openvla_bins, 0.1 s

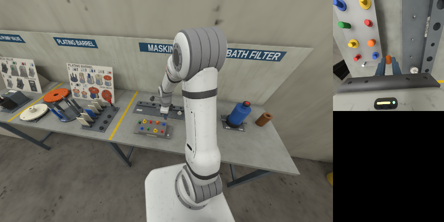R -4 37 779, 0 67 74, 19 -73 66, 17. Camera 694, 0 -67 -75

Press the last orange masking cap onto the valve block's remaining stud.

130 141 116 128 128 128 0
